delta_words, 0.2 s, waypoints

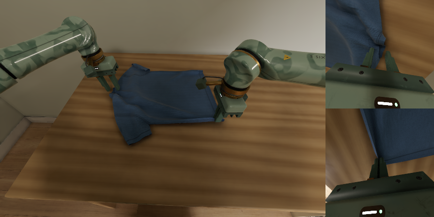R 189 376 276, 0 100 -1, -1 1 100, 2. L -206 372 425, 18 98 -1, -98 18 5, 32. Base. Head 3 50. Camera 1200, 0 77 64, 100 0 0

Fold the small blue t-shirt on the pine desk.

R right 0 close 2 L left 5 B500500500 E499499
